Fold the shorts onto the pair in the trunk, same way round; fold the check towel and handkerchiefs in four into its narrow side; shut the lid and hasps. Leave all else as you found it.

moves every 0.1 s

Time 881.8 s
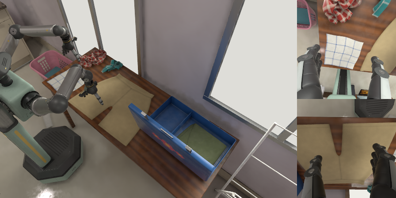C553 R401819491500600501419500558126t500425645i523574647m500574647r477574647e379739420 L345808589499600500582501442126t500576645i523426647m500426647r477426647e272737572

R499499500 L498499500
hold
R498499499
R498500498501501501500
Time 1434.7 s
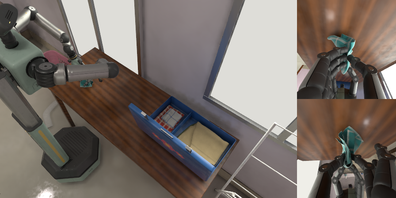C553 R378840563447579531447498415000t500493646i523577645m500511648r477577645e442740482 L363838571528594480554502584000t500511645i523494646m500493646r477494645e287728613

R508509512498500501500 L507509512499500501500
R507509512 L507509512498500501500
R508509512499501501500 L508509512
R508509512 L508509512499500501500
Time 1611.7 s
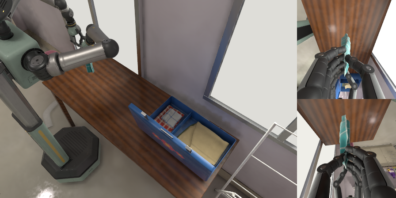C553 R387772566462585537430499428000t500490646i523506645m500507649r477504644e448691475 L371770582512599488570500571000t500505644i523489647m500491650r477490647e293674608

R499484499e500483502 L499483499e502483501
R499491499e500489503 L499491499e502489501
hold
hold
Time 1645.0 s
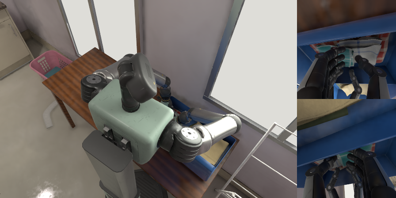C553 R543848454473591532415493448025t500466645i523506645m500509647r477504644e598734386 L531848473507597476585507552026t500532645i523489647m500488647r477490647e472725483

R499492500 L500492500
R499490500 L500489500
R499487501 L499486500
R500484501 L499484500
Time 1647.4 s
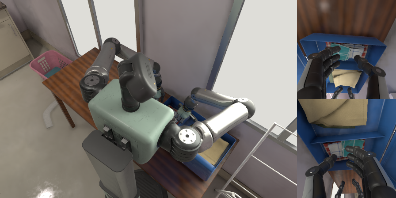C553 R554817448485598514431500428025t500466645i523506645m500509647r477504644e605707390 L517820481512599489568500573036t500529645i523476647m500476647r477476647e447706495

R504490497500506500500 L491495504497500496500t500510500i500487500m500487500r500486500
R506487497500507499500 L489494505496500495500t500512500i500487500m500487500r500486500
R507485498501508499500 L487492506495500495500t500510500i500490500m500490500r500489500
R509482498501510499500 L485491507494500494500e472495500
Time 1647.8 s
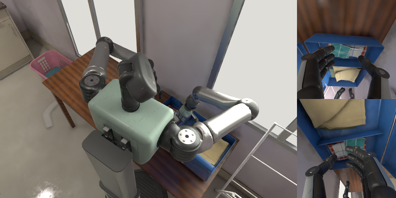C553 R556812448488598516424501435025t500466645i523506645m500509647r477504644e607704387 L513818483518597484568500574061t500540645i523461647m500461647r477461647e437705496

R511480498501511499500 L483490506493500492500e468495499
R510480497501511499500 L482490505493500492500
R511480498501512499500 L482490505493500492500
R511480499501512500500 L483489504493500492500
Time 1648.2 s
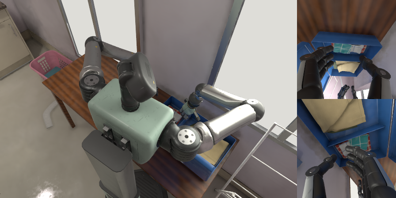C553 R562802447493598520412503452025t500466645i523506645m500509647r477504644e610700382 L505813486531591472567499574067t500543645i523459647m500458647r477458647e423704495

R511481498501512500500 L483489503493500492500
R511481499501512499500e504488495 L484489501492500492500
R511481499502512499500e503488495 L483489500492500492500
R512481499502512500500e504491491 L482488498492500491500
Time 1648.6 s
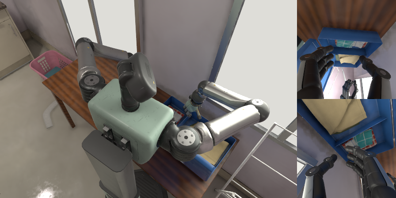C553 R566795447497597523406505467025t500466645i523506645m500509647r477504644e612695379 L499809487541584464567500574067t500543645i523458647m500458647r477458647e410704492

R512481500503512500500e504493491 L480487495491500490500
R512480501503512500500e503491492 L478487493491500490500
R512480501503512500500e503491492 L476487491491501490500
R512481501503512500500e503493492 L476487488491501490500
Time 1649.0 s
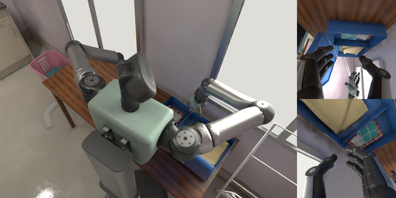C553 R572785448502596528401505488025t500466645i523506645m500509647r477504644e614691374 L488802484553569451568500574067t500543645i523458647m500458647r477458647e397704487

R513482502503512500500e502493494 L476487486491500490500
R513482502503512501500e502493493 L475488484491500490500
R512482502503512501500e501493495 L476487484491500490500
R512483502503512500500e501494496 L477488483491500490500
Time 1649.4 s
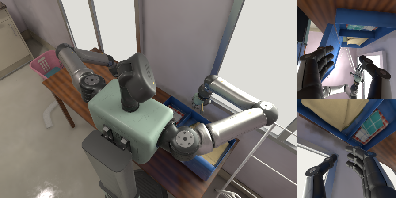C553 R577778449506595531400504504025t500466645i523506645m500509647r477504644e615687370 L479797478562555444567500574067t500543645i523458647m500458647r477458647e386704480

R512483503504512500500e500492497 L479490483491501490500
R511485502503512500500 L482491483491501490500
R512486502503512500500 L484492483491500490500
R511486503503512500500 L488493483491501488500
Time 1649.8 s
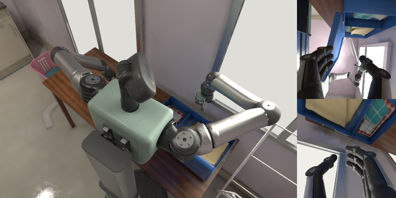C553 R583771451512593535403503525025t500466645i523506645m500509647r477504644e615684369 L470792470570534437567499574067t500543645i523458647m500458647r477458647e380705475

R511487503504512501500 L490495482491502486500
R510487503504511501500 L492496482492502485500
R511488503504510501500 L494496482493502484500
R511488503504510501500 L495496482493502484500
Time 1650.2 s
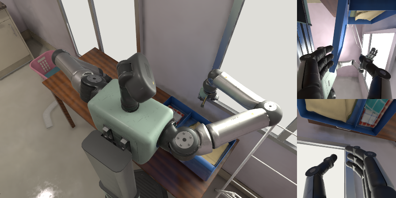C553 R588765453517591538409500541025t500466645i523506645m500509647r477504644e615683367 L467790463573510432569492572067t500543645i523458647m500458647r477458647e381709475

R510489502504511501500 L497496480493502485500
R510489503504511501500 L498496479492501484500
R509490503504510501500 L499497479492501484500
R508491503503509501500 L500498481493501486500
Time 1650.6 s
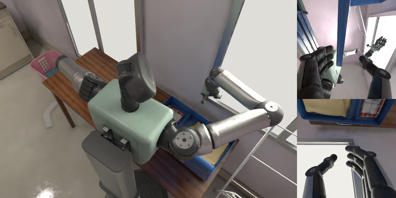C553 R592761455521590540416496553025t500466645i523506645m500509647r477504644e615681366 L466788455571487431568485572067t500543645i523458647m500458647r477458647e382719474

R507493503503508501500 L502498483494501488500
R506495502502507501500 L502499485495501490500
R505496501502506500500 L502499487496501492500
R503496501502504500500 L502500490497501494500
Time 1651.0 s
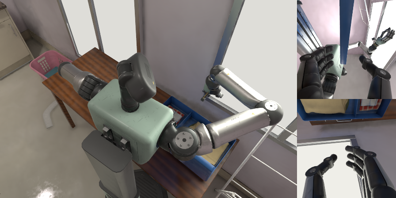C553 R595759457524588540423493563025t500466645i523506645m500509647r477504644e615681367 L466788449566470431566480572067t500543645i523458647m500458647r477458647e384728471

R502497500501503500500 L502500492498500496500
R502498499 L501499495499500498500
L500499498
hold
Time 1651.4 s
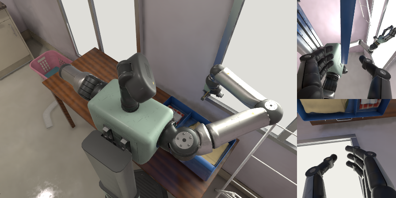C553 R595758457525588540424492564025t500466645i523506645m500509647r477504644e615681367 L467788448565467431566479572067t500543645i523458647m500458647r477458647e384731469

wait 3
L501499498
R500499498
L501499498
hold
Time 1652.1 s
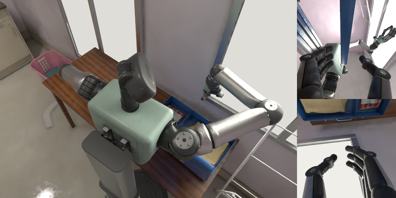C553 R595758457525588540424493564025t500466645i523506645m500509647r477504644e615681367 L467788447565467431566479572067t500543645i523458647m500458647r477458647e384731470

hold
hold
L501498497
L502498495
L504497493
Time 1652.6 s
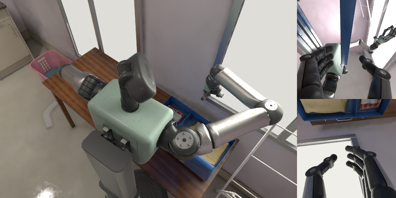C553 R595758457525588540424493564025t500466645i523506645m500509647r477504644e615681367 L468787447565467431566479572067t500543645i523458647m500458647r477458647e384731470

L506496491499500500500
L507495490499500501500
L508495488
L509494488
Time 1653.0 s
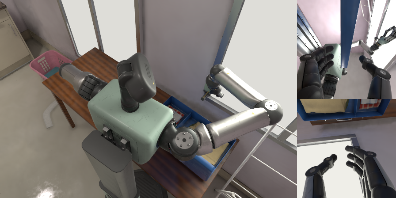C553 R595758457525588540424493564025t500466645i523506645m500509647r477504644e615681367 L471785442565467432566481572067t500543645i523458647m500458647r477458647e385730470

L509494488
L509495489
L509495489
L508495490
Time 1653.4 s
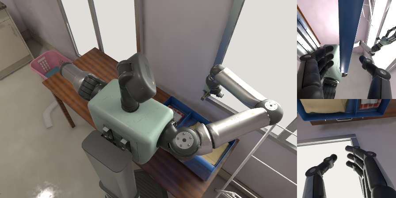C553 R595758457525588540424493564025t500466645i523506645m500509647r477504644e615681367 L475783438565467432566480572067t500543645i523458647m500458647r477458647e385729471

L506496492
L505497494
L504497495
hold
